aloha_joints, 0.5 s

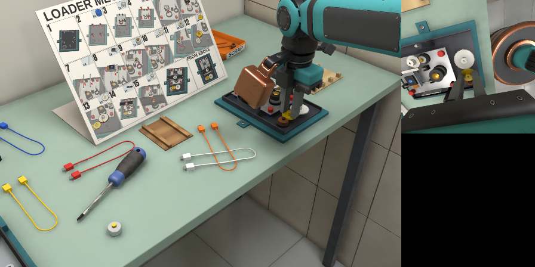R joints -32 -13 120 0 74 -109, 439 239 895, 0 0 -100, -62 -78 0, 19. Base. Camera -414 302 1460, 79 13 -61, 16 -99 0
[-0.564, -0.232, 2.086, -0.002, 1.290, -1.905, 0.17, 0.000, 0.000, 0.000]

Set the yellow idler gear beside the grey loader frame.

[-0.566, -0.235, 2.089, -0.005, 1.283, -1.902, 0.00, 0.000, 0.000, 0.000]
